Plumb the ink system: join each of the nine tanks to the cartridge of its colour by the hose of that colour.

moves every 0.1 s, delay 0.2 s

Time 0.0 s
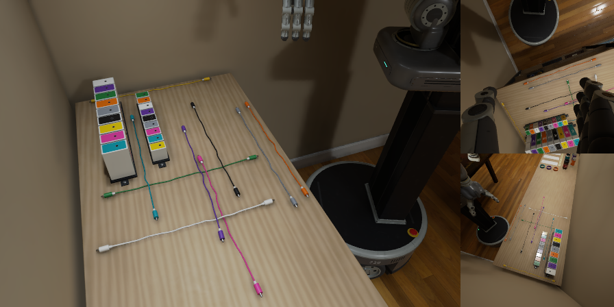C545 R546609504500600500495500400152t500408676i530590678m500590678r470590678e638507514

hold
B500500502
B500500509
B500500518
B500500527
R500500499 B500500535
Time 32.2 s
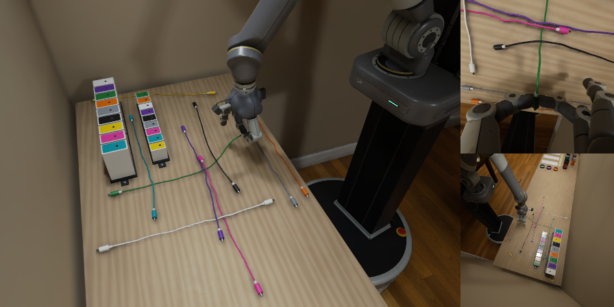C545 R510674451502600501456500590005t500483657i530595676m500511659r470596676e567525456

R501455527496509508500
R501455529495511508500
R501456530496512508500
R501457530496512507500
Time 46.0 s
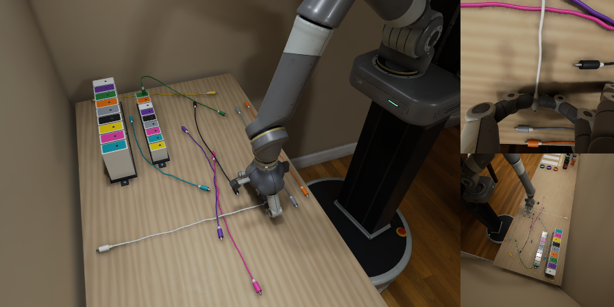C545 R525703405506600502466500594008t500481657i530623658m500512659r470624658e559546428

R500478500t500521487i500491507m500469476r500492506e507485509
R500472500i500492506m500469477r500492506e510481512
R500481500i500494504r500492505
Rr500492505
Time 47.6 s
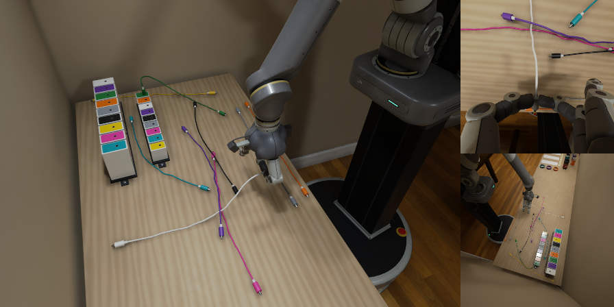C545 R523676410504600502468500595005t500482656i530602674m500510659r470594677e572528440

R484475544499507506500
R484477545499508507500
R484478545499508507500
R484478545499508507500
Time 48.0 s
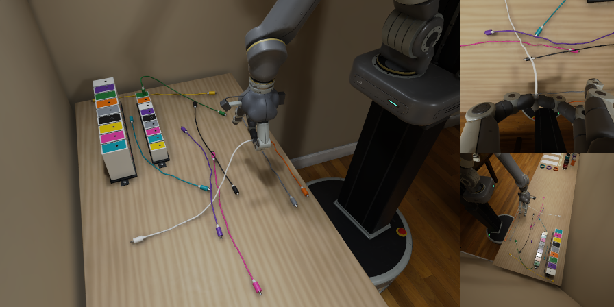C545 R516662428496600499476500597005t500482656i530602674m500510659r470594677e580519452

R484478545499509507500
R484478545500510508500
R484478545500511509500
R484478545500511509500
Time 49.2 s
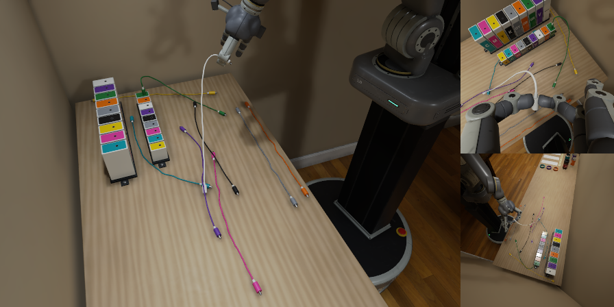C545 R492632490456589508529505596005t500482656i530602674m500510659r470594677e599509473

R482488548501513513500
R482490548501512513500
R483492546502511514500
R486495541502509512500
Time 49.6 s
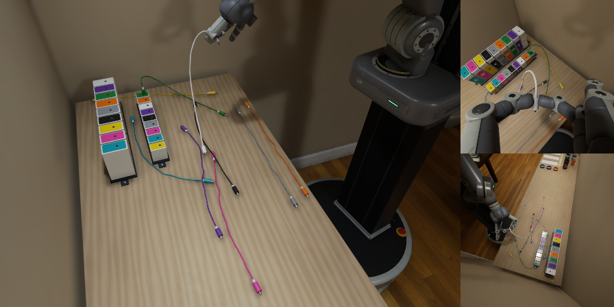C545 R484625511443580519546512588005t500482656i530602674m500510659r470594677e599509475

R488497534501507510500
R488497534500507511500e488504516
R486497536500506512500e486505516
R483499538500505514500e482508521
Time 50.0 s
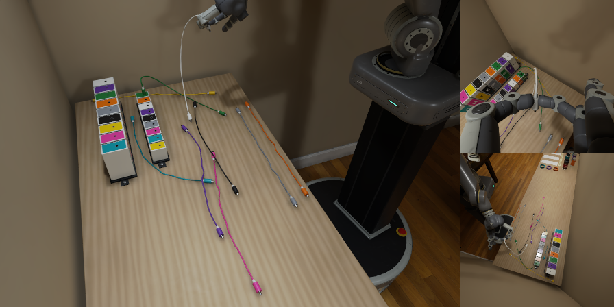C545 R477623529433569528555520581005t500482656i530602674m500510659r470594677e594511480

R481502542500506515500
R476510528499505515500
R467519506499504515500e461521517
R459523490499503516500
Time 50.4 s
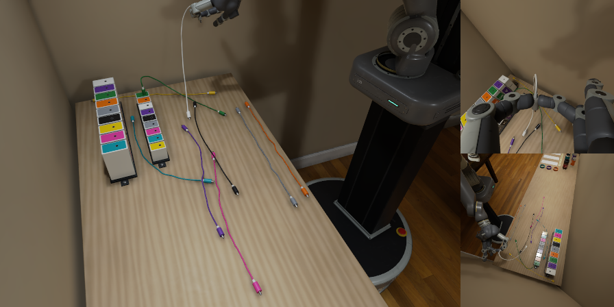C545 R469622546423554534556532576005t500482656i530602674m500510659r470594677e586514489

R454520485499502516500
R452517484498502515500
R452516483498501515500
R451516482498501515500
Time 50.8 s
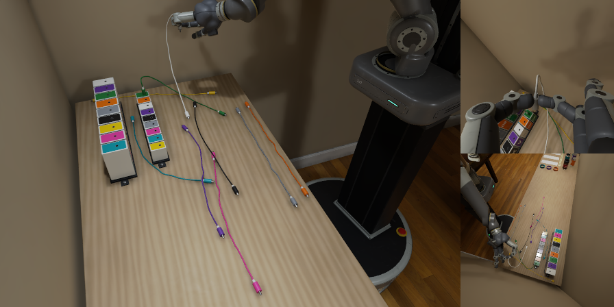C545 R450631543414536536550547573005t500482656i530602674m500510659r470594677e567525495

R451517482497500514500
R451517483497500513500
R451516484498500512500e466545498
R452515483504499508500e469543491
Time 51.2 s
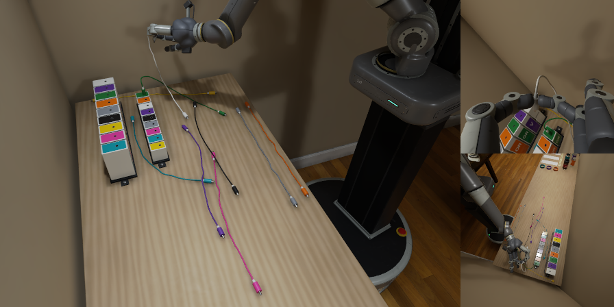C545 R429637536408519536540560570005t500482656i530602674m500510659r470594677e550541498

R456514484512498503500e473540486
R463511486517498499500
R470510488518498497500
R474509489518498495500
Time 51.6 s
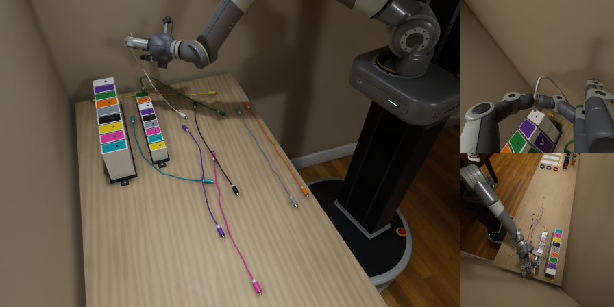C545 R411642530407508535533558574005t500482656i530602674m500510659r470594677e536560495

R476510491518499493500
R477511490518499493500
R478514490517499493500
R477519492517500493500
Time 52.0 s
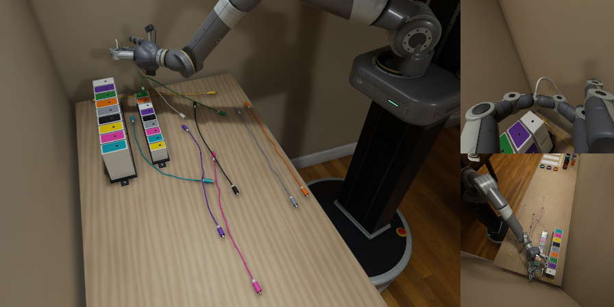C545 R397647526406504534534531589005t500482656i530602674m500510659r470594677e530572488

R477523491517499493500
R480524491513499495500
R484522492508500497500
R489518494504500498500t500522487i500506496m500467475
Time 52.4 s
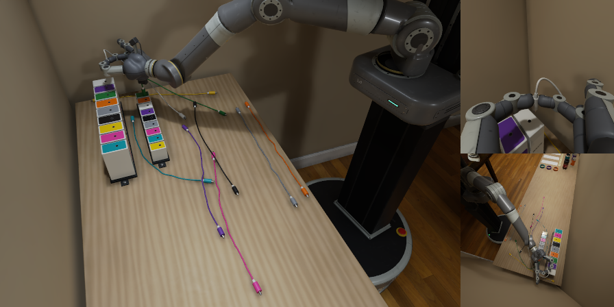C545 R387656523406505534534504594005t500482656i530602674m500510659r470594677e526586482

R492513495
R496507498
R499502499
hold
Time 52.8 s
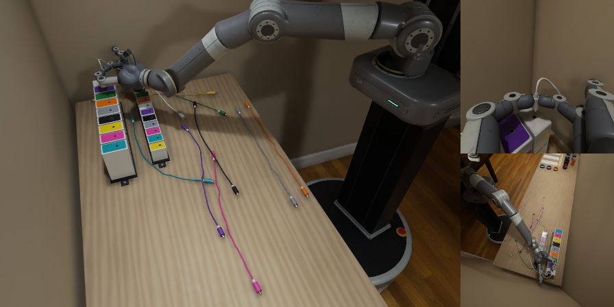C545 R383663521406505535535498594004t500483657i530602674m500511659r470594677e524598481

hold
hold
R501503500
R501505500500500501500
R501506500
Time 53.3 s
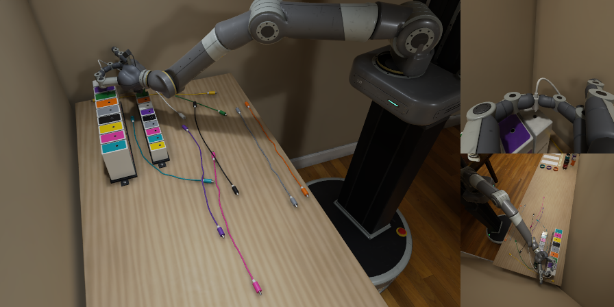C545 R383663521406505535534498594004t500483657i530603674m500511659r470594677e524599481

R500505500
R500504500
R500506500
R500507500
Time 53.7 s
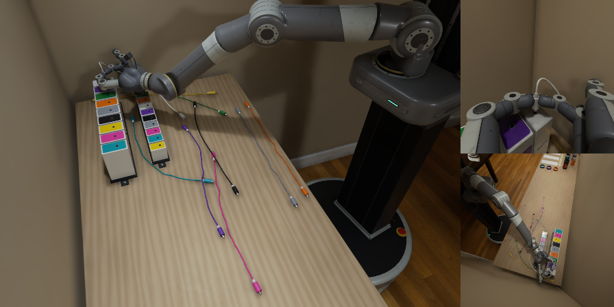C545 R383665521406504535535499594004t500483657i530603674m500511659r470594677e524602481

R500509500
R501512500
R501516500
R500520500
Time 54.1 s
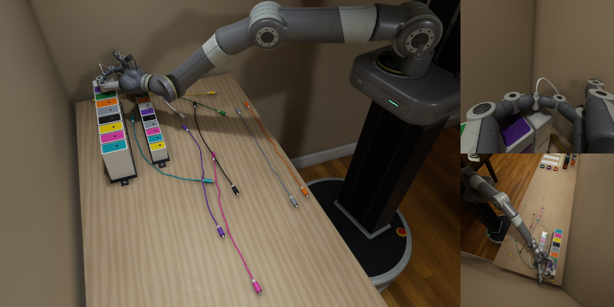C545 R383667521406503534534499594004t500483657i530603674m500511659r470594677e524604481

R500523501
R501523501
R501517501
R500511501
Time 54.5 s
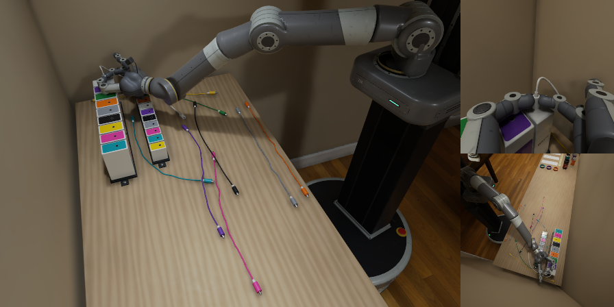C545 R383669521406503534534499594004t500483657i530603674m500511659r470594677e524608482

R500504501
R500502500
hold
hold
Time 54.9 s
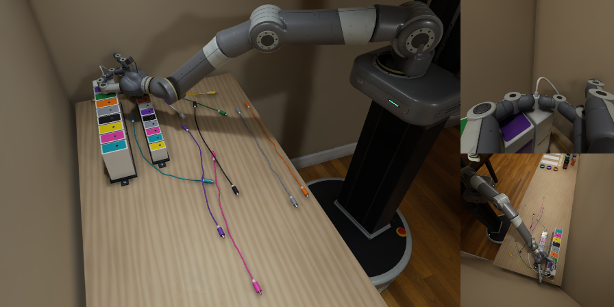C545 R383669521406503534534499594004t500484657i530603674m500511659r470594677e524606482

R500502500r500501499
R500501500t500513492m500477483r500508496
Rt500498498i500512492m500499495r500517491
Rt500487502i500518487m500515500r500522487
Rt500485503i500517488m500518501r500518488
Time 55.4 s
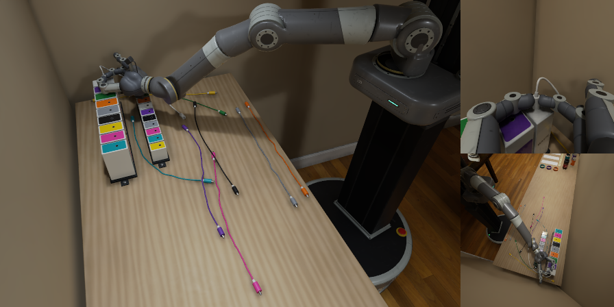C545 R383669521406504534534499594004t500483657i530603674m500511660r470596676e524605482

R500499500t500486502i500509492m500517502r500513490
Rt500494500i500505495m500507501r500509493
R502498500t500499499i500506495
R508497495
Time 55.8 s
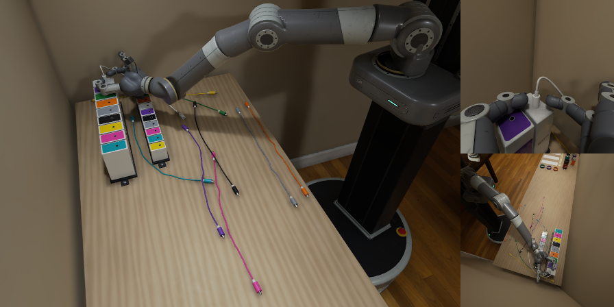C545 R383669521406504535534499594029t500472659i530618663m500525659r470618663e524605482

R514495488498500499500
R517491481494500495500e501461485
R516488476490501492500e505452483
R515486476487501490500
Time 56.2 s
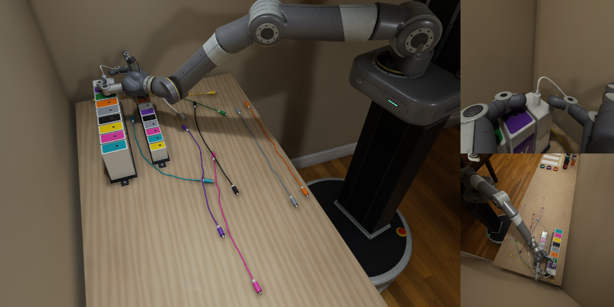C545 R385668520406504534534499594037t500469658i530625657m500529660r470624658e524599480

R514487477486501488500
R514487479486501488500
R516486478486500488500
R522483481486500488500
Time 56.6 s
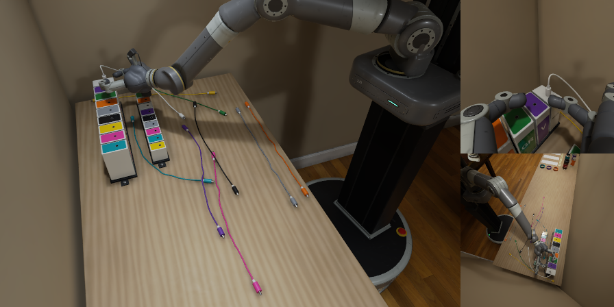C545 R393663508409524533536511593037t500469658i530625657m500529660r470624658e527578475

R528480485487500488500
R537479488490500491500
R544481490494499493500
R547489486495499494500
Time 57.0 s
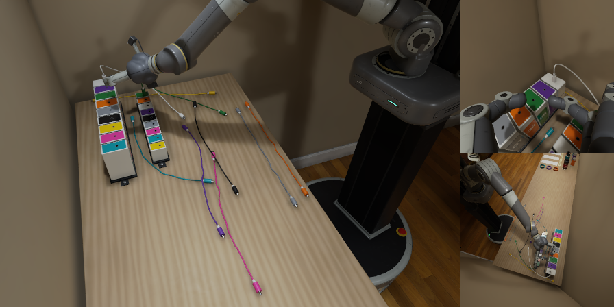C545 R401657501414543527539522589037t500469658i530625657m500529660r470624658e535559474

R547497482494499494500
R545505477494499492500
R543509476493499492500
R543510474492499491500
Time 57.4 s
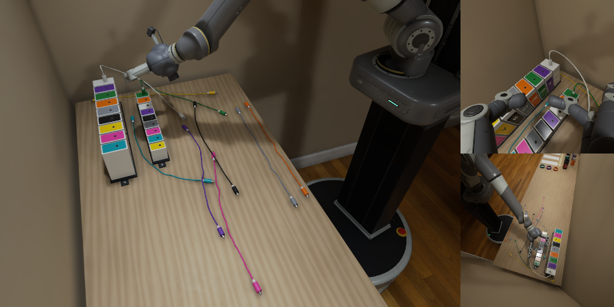C545 R423651493419555520540528587037t500469658i530625657m500529660r470624658e547541476

R543510475491499490500
R543510474490499490500
R544511475490499489500
R543511475489499488500
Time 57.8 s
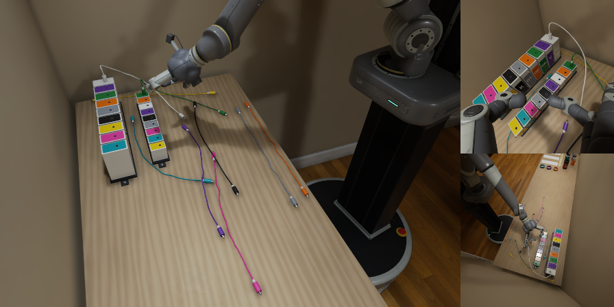C545 R443655482426566512543532584037t500469658i530625657m500529660r470624658e555532476

R543510474487500487500
R542510475487500486500
R542510475488500485500
R542510475488501485500
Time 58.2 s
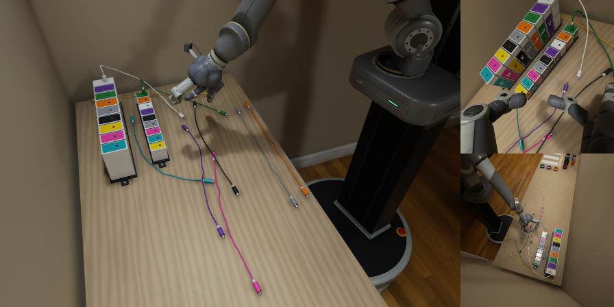C545 R462660471438579500549538579037t500469658i530625657m500529660r470624658e563526479

R542511474488503485500
R542511475490504485500
R543511474492505485500
R543510473493506485500
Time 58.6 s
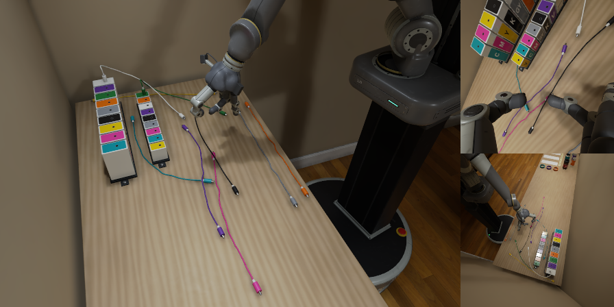C545 R482665459456589486559540570037t500469658i530625657m500529660r470624658e568523479

R542510473495507486500e506497479
R542511474497509487500e506498475
R543511473499511487500e508498470
R543511472501511488500
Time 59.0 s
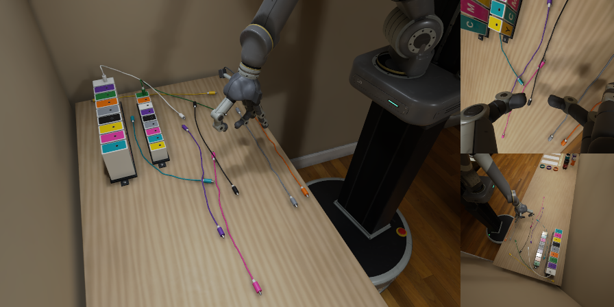C545 R501669448474595480573532560037t500469658i530625657m500529660r470624658e571521471

R543511473502511489500
R543511473503512491500
R543511474503512492500
R543512473503511492500
